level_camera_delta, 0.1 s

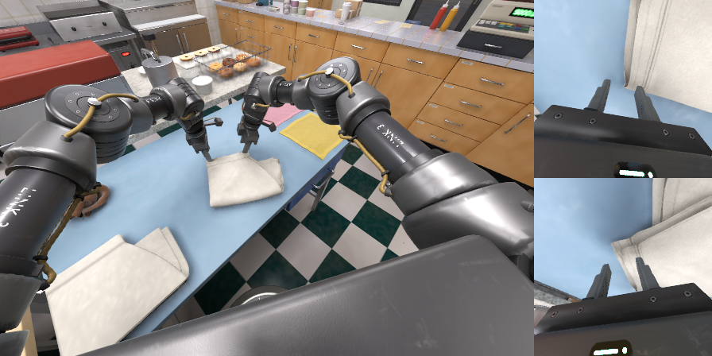R -99 518 586, -32 94 11, 25 20 -95, 44. L -249 518 545, 0 98 19, 25 19 -95, 44. Base. Head -14 52. Camera 1421, 0 79 62, 100 0 0

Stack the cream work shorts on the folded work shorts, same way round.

R513477472498500499500 L510476472497500499500 B500500500
